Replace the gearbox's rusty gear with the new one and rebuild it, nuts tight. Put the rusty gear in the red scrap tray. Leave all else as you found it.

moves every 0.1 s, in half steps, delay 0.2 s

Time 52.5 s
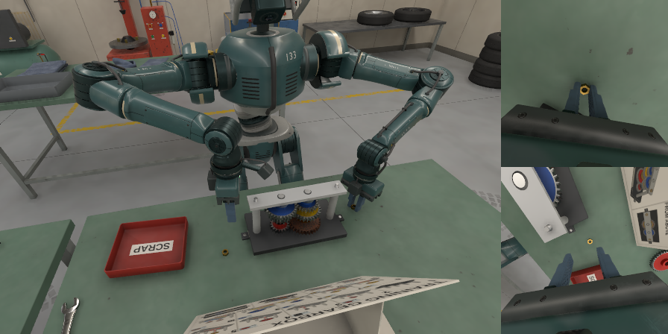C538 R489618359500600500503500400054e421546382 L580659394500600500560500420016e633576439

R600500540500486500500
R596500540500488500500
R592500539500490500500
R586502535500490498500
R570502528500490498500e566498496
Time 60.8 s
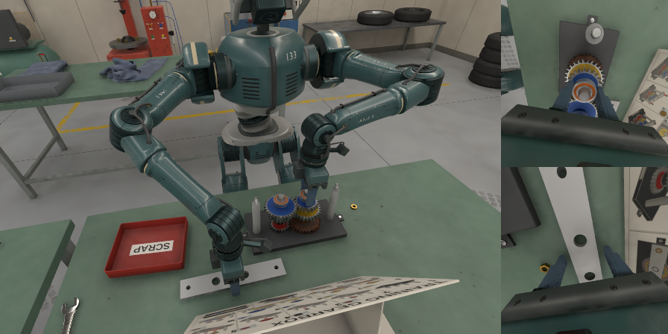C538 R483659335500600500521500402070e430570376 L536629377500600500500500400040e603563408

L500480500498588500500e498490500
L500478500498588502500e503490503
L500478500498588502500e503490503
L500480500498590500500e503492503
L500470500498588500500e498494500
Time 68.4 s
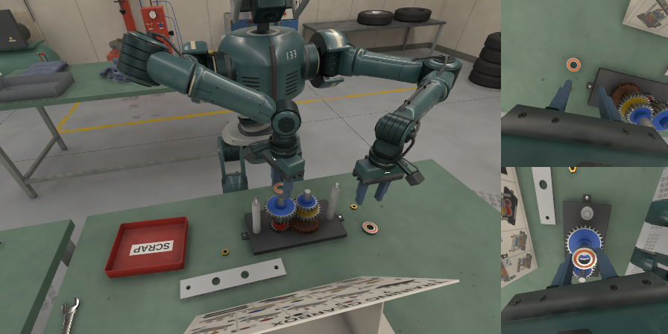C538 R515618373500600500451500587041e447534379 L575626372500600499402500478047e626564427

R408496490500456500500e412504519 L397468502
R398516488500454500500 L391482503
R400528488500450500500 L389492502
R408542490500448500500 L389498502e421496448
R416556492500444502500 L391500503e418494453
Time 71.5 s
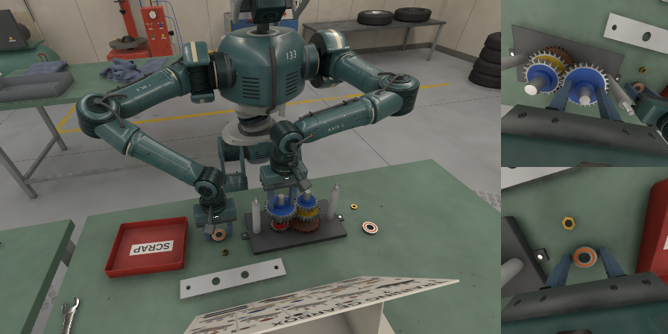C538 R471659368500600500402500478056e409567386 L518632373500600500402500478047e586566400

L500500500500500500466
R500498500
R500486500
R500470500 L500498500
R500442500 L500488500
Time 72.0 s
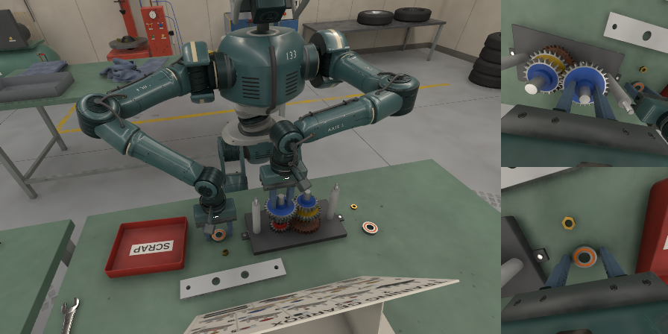C538 R471659368500600500402500478056e409567386 L518631373500600500402500478034e586566400

R500416498 L500472500
R502396498 L500442500e505464503
R506390501e486452515 L502422500e505452505
R520392504e498450508 L507408497
R538398506502500500492e522454493 L518410492
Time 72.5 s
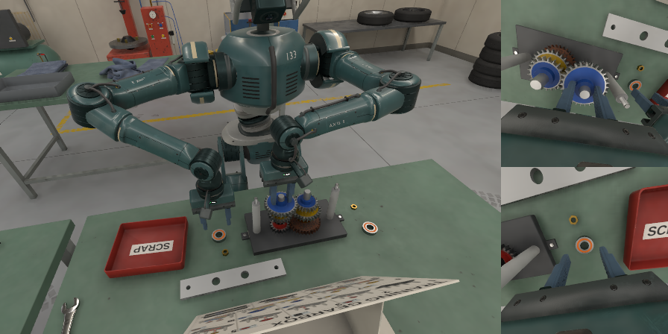C538 R471639368500600500402500478056e404557390 L518624373500600501402500479034e587560401

R564416508e546456475 L550434478498500500500
R586440511 L582466465
R604464513 L602486457
R611484516 L604494457
R611496516 L602498457
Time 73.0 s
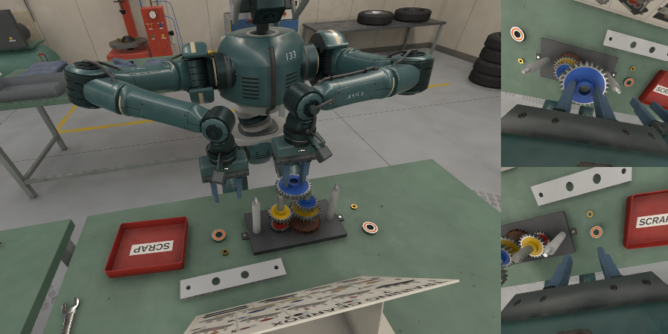C538 R484618369500600500402500478048e412548386 L527609369500600500402500479034e593554404

R613500517 L604500455e547502527
R613500515 L604506455e545504528
R613500517 L601514459e536510522
R605500515498500500500 L597530460e531520519
R595500515 L590546463498500500500e525526516
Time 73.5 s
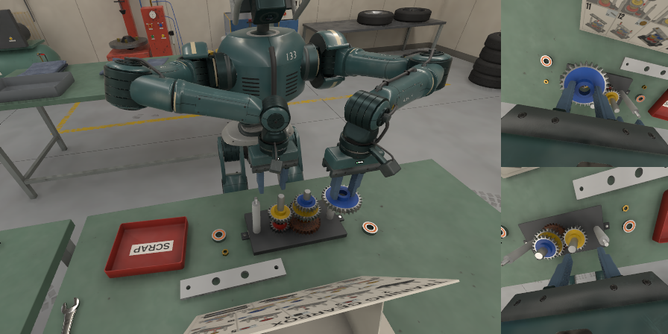C538 R513616373500600501402500478048e440545376 L555609358500600500402500479034e607556411

R569500511 L581562467e520532513
R541500507 L565576473e509536504
R520500502e514502501 L550588478e502542500
Re504498501 L536596485e499548496
L523600491e491548494
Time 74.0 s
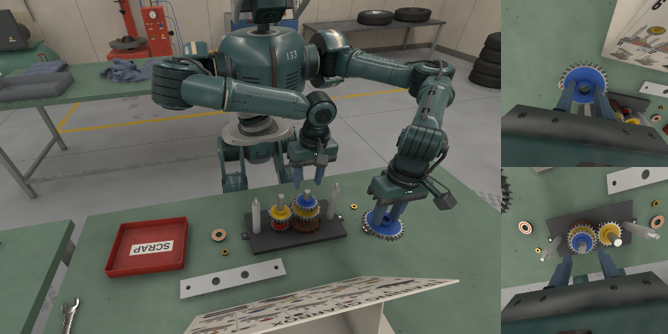C538 R534616377499600500402499478048e461546376 L577624349500600500402500479034e613564414

L509596496e487546493
L500576498e487538495
L498554500e489528495
L498534500e492518498
L500522502e496512499
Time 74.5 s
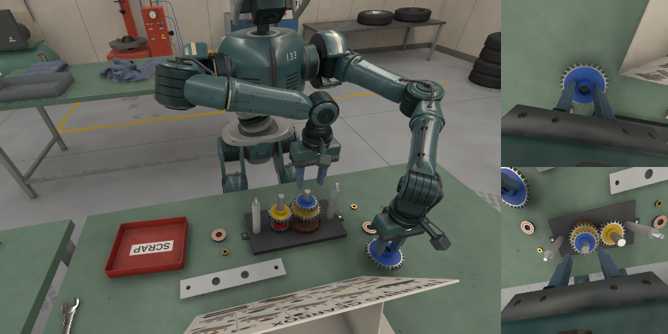C538 R535616377500600500402500478048e462546376 L583649346500600500402500479034e611576413

L498506500e498504500
Le500500500
hold
hold
R498512502 L500502502500500500513
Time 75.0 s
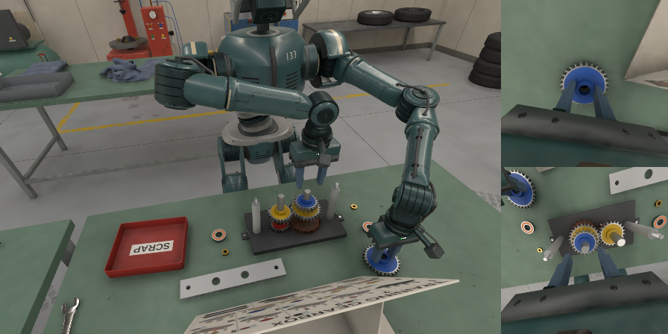C538 R535616377500600500402500478048e462546376 L583655346500600500402500479034e609579413

R498528502
R498552502
R500566502
R500558502
R500538500 L500500500
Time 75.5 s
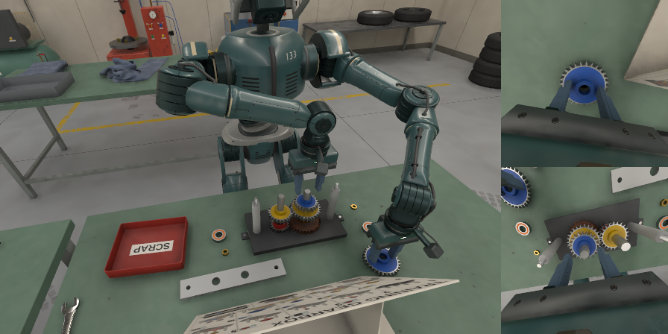C538 R535624377500600500402500478048e462549375 L583655346500600500402500479047e609579413

R500518500
hold
R500500500
R500500500500500500460
R500500500500500500460
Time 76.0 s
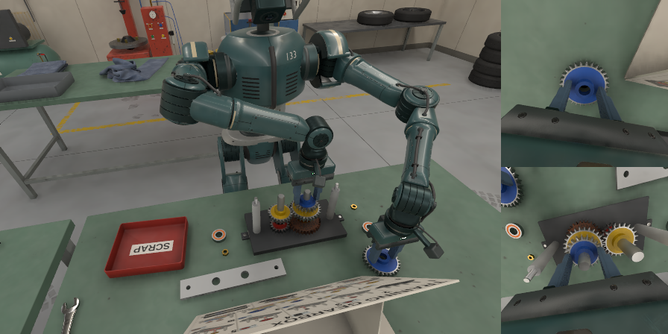C538 R535631377500600500402500478048e463553374 L583655346500600500402500479047e609579413

R500500500500500500460
R500498500500500500464
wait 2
L500498500
L500486500
L500470500
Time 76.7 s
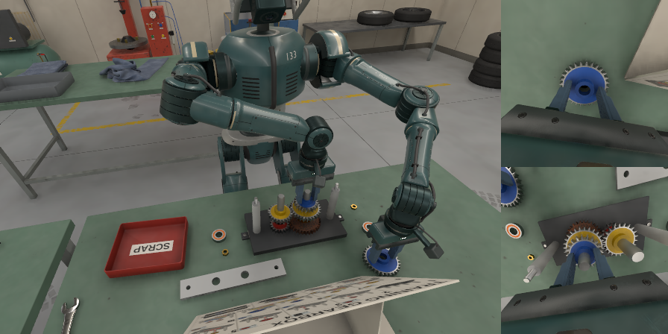C538 R535631377500600500402500478034e463553374 L583655346500600500402500479047e609579413

R500486500 L498444502
R500470500 L493420503
R500448500 L484404507e512448503
R500428500 L471400512
R496414499 L454404521
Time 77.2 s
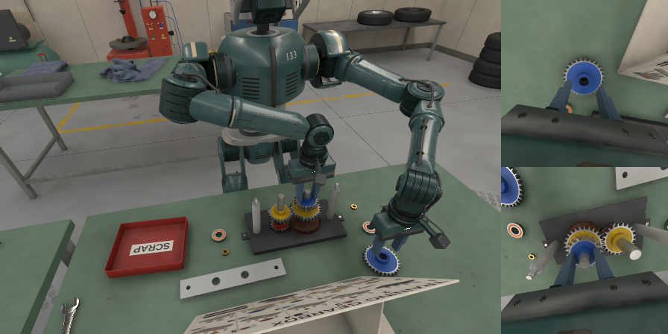C538 R535627377500600500402500478034e462551375 L582642347500600500402500479047e612571414

R487416501 L439416525502500500500
R455438509 L423432532
R419462513 L410448537e480468487
R396482516 L401466542
R392492517e392488515 L397480541
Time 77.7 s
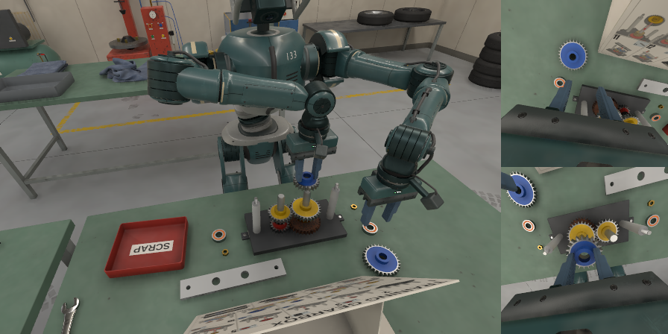C538 R531610378500600500402500478034e457543376 L570621352500600500402500479047e612563413

R393502519e391492521 L398492543
R393506519 L398498543
R391512519 L396500545
R394522517 L396500543502500502500
R400536517 L405500540
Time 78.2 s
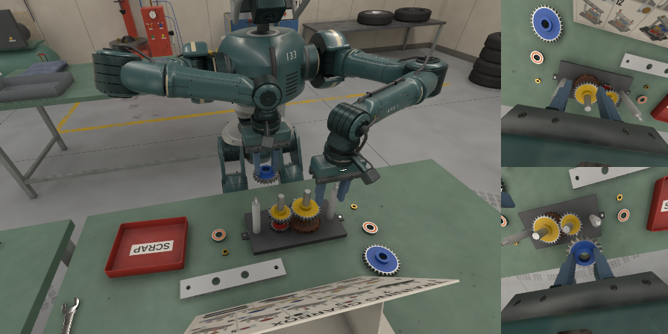C538 R503608382500600500402500478034e429541380 L543616362501600500402500479047e603559407

R409550515 L414500536e442496477
R421566513 L439500525e454494484
R434580512 L462500516e473494492
R451590510 L484502509e485502495
R464596506 L495500503e496498499
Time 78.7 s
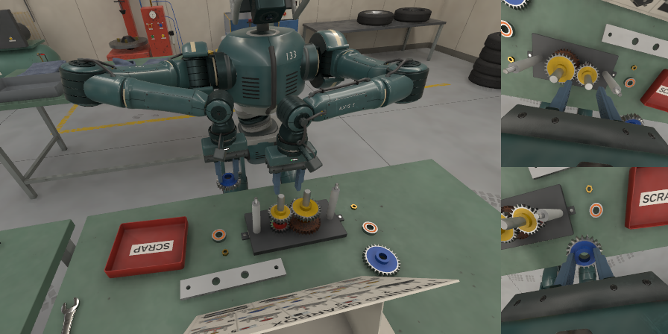C538 R476622387500600500402500478034e402553393 L519616372500600500402500478047e587558401

R478598505
R487594503e508540490
R495574503e511526486
R498552500e513520488
R500534500e508514492
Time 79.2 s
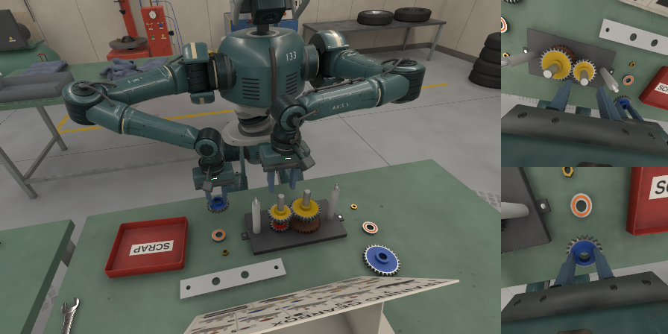C538 R469646388500600500402500478034e400562393 L518616373500600500402500479047e587558401

R500522500
R502508500
hold
R500498500
hold
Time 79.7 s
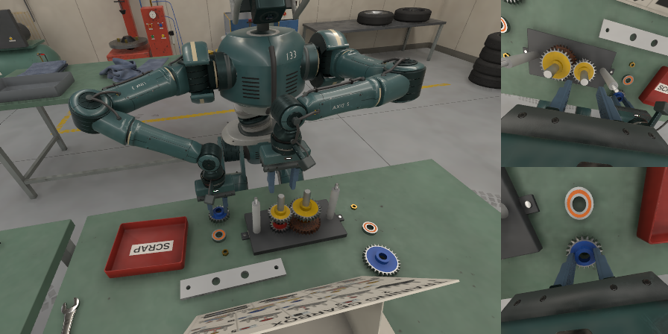C538 R469655388500600500402500478034e402566391 L518616373500600500402500479047e587558401

R500500500500500500513 L500502500
L500510500
L500524500
L500546502
L498564502
L500574500
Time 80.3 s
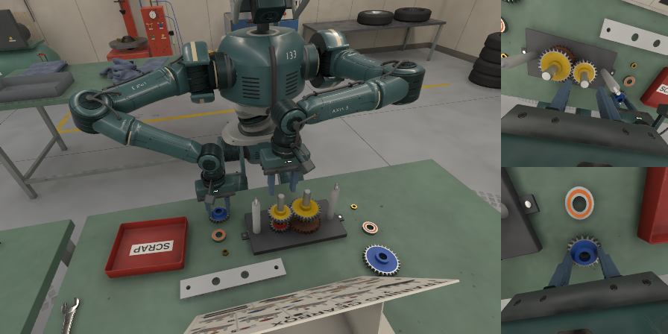C538 R469655388500600500402500478047e402566391 L518620373500600500402500479047e587559401

L500572500
L500556500
L498534500
L500516500
hold
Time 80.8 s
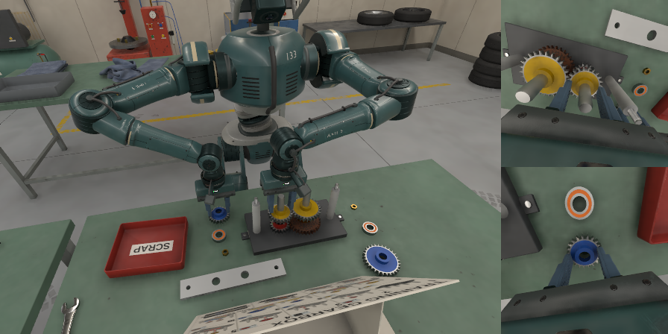C538 R469655388500600500402500478047e402566391 L518637373500600500402500479047e586568400

hold
L500498500500500500460
L500500500500500500460
L500500500500500500460
L500500500500500500465
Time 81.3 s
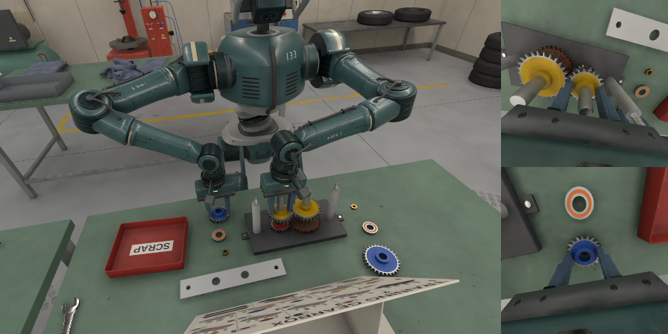C538 R469655388500600500402500478047e402566391 L518638373500600500402500479039e586570400

L500498500
L500488500
R500498500 L500472500
R500486500 L500446500
R500472500 L500428500
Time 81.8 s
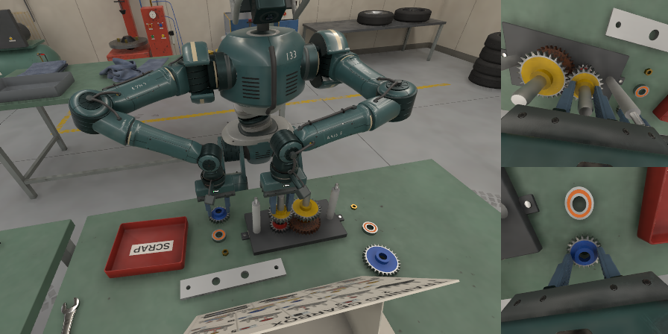C538 R469655388500600500402500478047e402566391 L518636373500600500402500479034e586569400

R502448498 L500416500e503450503
R506426499e492466510 L502414500
R517408498e497456505 L509414506
R528402496e507452497 L523422517
R544406493e531452482 L551446536500500498500
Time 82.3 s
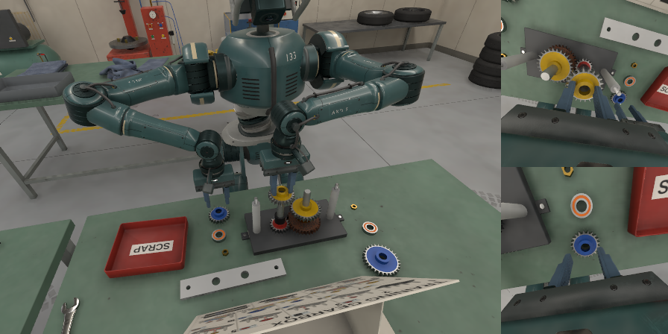C538 R471640387500600500402500478047e400559393 L518615373499600500402499479034e588557401

R559416491e548452470 L575474551
R577432486e569458458 L589494563
R587446484e582464455 L589498563
R598464483e594470453 L589500563
R602478482e602480457 L588504565
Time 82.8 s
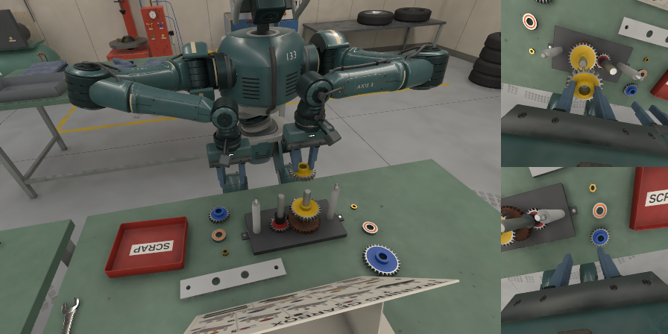C538 R487619385500600500402499478047e414548385 L537608386500600500402500479034e607553411

R604490482e602490463 L589512563
R604498484e603494471 L585522560
R604500484 L580538557
R602500482 L574550555
R596500484 L565566547
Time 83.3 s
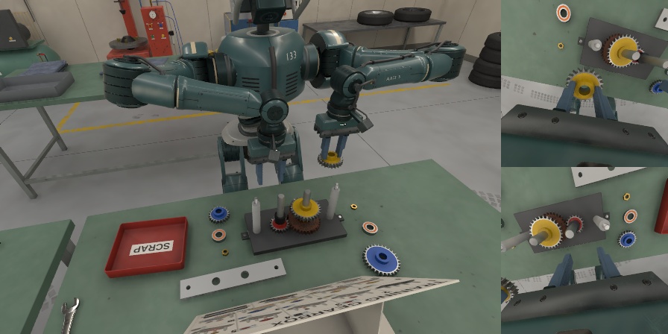C538 R512616381499600500402499478047e436545377 L557612401500600500402500479034e625556427

R587500484 L556580541
R562502489 L541590529
R539500492 L528598521
R517500498 L517600514
L508592508
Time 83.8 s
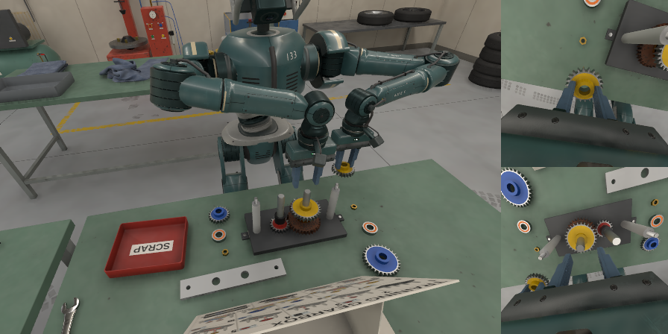C538 R533616377499600500402499478047e459547375 L572633412500600500402500479034e637566446

R500500500 L503574503
L500554500e495520493
L500534500e495510493
L500522500e497506495
Le498502498
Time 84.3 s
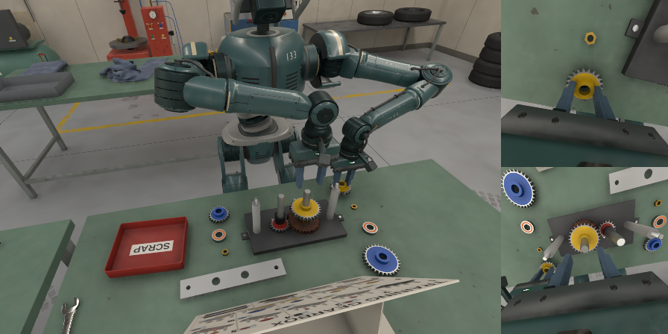C538 R535616377500600500402500478047e461547375 L574654413500600500402500479034e636576447

L500502500
hold
hold
R500510500 L500500502500500500513
R500524500
R500548502
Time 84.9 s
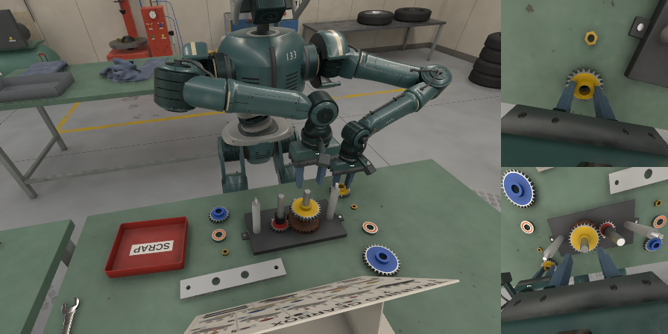C538 R535616377500600500402500478047e461547375 L574655413500600500402500479034e636577446

R498566502
R498576502
R500570500
R500554500
R500536500
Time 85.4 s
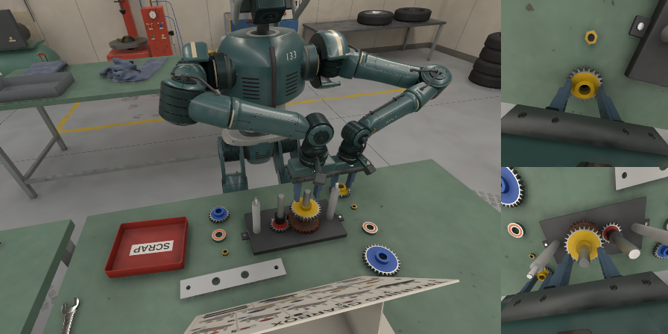C538 R535631377500600500402500478047e463554374 L574655414500600500402500479047e636577447

R500516500
hold
hold
R500500500500500500460
R500500500500500500460
R500500500500500500460
